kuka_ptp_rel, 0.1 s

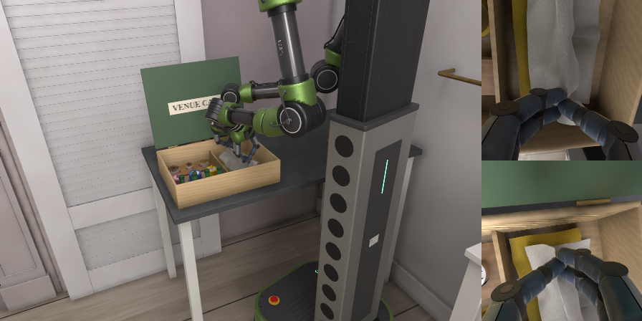R joints -48 15 70 -3 -58 148, 461 117 89, 19 -36 -91, -29 -91 29, 0, tips 0 -5 145, 12 4 146, -12 4 147. L joints 9 -24 109 48 -102 70, 287 146 99, 1 -19 -98, -23 -96 19, 0, tips 0 5 142, 12 -5 144, -12 -7 145. Torso joints 788. Base. Camera -668 861 715, 72 -51 -46, -60 -80 -4

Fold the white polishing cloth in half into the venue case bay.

R: PTP_REL {A1 -0.40, A2 0.61, A3 -1.56, A4 -1.74, A5 -0.50, A6 1.22}
L: PTP_REL {A1 0.17, A2 0.27, A3 -1.53, A4 1.18, A5 0.19, A6 -0.84}
